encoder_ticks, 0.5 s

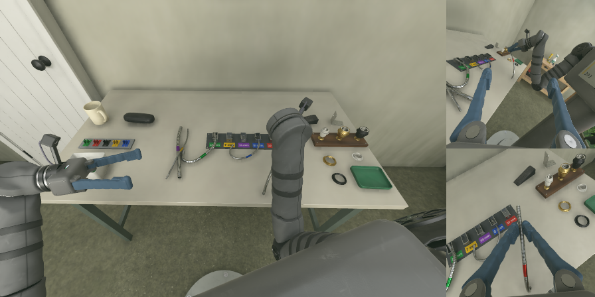R joints 12 0 5 139 90 146 -40, 451 -390 163, 48 -51 -71, -73 -69 1, 7. L joints 15 22 1 109 -105 111 -71, 429 111 238, -10 -99 -7, -93 7 36, 124. Camera 94 -25 624, 62 -21 -75, -32 -95 0
2185,2045,2101,3635,3068,3710,1597,7,2221,2301,2063,3287,858,3309,1235,124

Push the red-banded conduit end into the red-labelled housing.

1917,2128,2169,3583,3722,3062,1964,0,2222,2301,2063,3287,857,3309,1236,124
